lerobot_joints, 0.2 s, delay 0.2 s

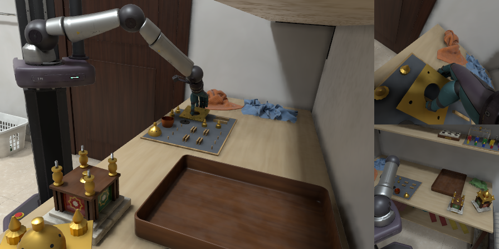R joints -59 75 20 55 25 37 -86, 207 649 41, 0 1 -100, -62 78 1, 81, tips 15 2 125, 21 99 126, 4 97 126, -12 104 121, -28 100 105. Torso joints 735. Camera 1263 -113 472, -77 52 -37, 54 84 8
{"j1.pos": -58.8, "j2.pos": 75.4, "j3.pos": 19.7, "j4.pos": 54.8, "j5.pos": 25.2, "j6.pos": 37.1, "j7.pos": -85.7, "grip.pos": 85, "thumb_x.pos": 14.6, "thumb_y.pos": 1.6, "thumb_z.pos": 124.7, "index_x.pos": 21.0, "index_y.pos": 98.8, "index_z.pos": 125.8, "middle_x.pos": 4.1, "middle_y.pos": 96.7, "middle_z.pos": 125.8, "ring_x.pos": -12.3, "ring_y.pos": 103.7, "ring_z.pos": 121.3, "little_x.pos": -28.1, "little_y.pos": 99.8, "little_z.pos": 104.8, "t1.pos": 735.3}

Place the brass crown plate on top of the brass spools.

{"j1.pos": -58.3, "j2.pos": 75.9, "j3.pos": 20.3, "j4.pos": 55.0, "j5.pos": 25.4, "j6.pos": 36.9, "j7.pos": -86.5, "grip.pos": 41, "thumb_x.pos": 16.1, "thumb_y.pos": 27.7, "thumb_z.pos": 125.4, "index_x.pos": 20.5, "index_y.pos": 77.8, "index_z.pos": 126.4, "middle_x.pos": 4.1, "middle_y.pos": 80.5, "middle_z.pos": 124.3, "ring_x.pos": -12.5, "ring_y.pos": 97.6, "ring_z.pos": 122.6, "little_x.pos": -27.1, "little_y.pos": 89.0, "little_z.pos": 108.9, "t1.pos": 735.0}
